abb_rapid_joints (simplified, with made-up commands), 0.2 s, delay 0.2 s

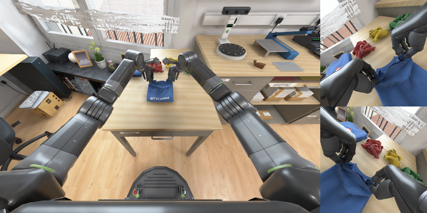R joints 72 10 -53 51 49 -66 24, 686 -69 837, -13 15 -98, 98 17 -10, 0, tips 16 44 122, 21 57 125, 4 55 124, -12 53 122, -27 55 109. L joints 67 5 -37 50 35 -71 18, 686 62 839, -13 -15 -98, -98 17 10, 0, tips 16 -43 122, 20 -59 125, 4 -58 124, -12 -55 122, -28 -57 109. Torso joints 245. Base. Head 0 49. Camera 114 0 1324, 59 0 -81, 0 -100 0
T_ROB_R: MoveAbsJ [71.9,10.3,-52.5,50.5,48.6,-65.8,23.8], v10, fine, tool0;
T_ROB_R: g_MoveTo 0.0;
T_ROB_R: Set_thumb [15.6,44.0,121.7];
T_ROB_R: Set_index [21.0,57.2,124.9];
T_ROB_R: Set_middle [4.3,54.7,124.1];
T_ROB_R: Set_ring [-12.4,52.9,121.9];
T_ROB_R: Set_little [-27.1,54.6,109.2];
T_ROB_L: MoveAbsJ [67.5,4.6,-36.9,49.9,35.4,-70.8,18.4], v10, fine, tool0;
T_ROB_L: g_MoveTo 0.2;
T_ROB_L: Set_thumb [15.6,-43.2,121.9];
T_ROB_L: Set_index [20.4,-58.7,124.9];
T_ROB_L: Set_middle [3.7,-58.0,124.1];
T_ROB_L: Set_ring [-12.2,-55.0,121.6];
T_ROB_L: Set_little [-28.0,-57.1,109.2];
Set_torso [245.1];
Set_base [0.0,0.0,0.0];
Set_head [0.0,48.7];

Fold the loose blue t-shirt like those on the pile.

T_ROB_R: MoveAbsJ [73.5,7.8,-52.3,43.8,49.8,-65.0,20.5], v150, fine, tool0;
T_ROB_R: g_MoveTo 0.1;
T_ROB_R: Set_thumb [17.0,52.5,118.4];
T_ROB_R: Set_index [20.3,50.1,122.7];
T_ROB_R: Set_middle [4.4,53.2,123.1];
T_ROB_R: Set_ring [-12.4,52.8,121.9];
T_ROB_R: Set_little [-27.0,54.6,109.3];
T_ROB_L: MoveAbsJ [69.8,2.5,-36.6,42.7,36.2,-68.7,15.9], v150, fine, tool0;
T_ROB_L: g_MoveTo 0.0;
T_ROB_L: Set_thumb [17.1,-52.3,118.6];
T_ROB_L: Set_index [20.1,-50.4,122.1];
T_ROB_L: Set_middle [3.9,-56.1,123.3];
T_ROB_L: Set_ring [-12.2,-55.6,121.6];
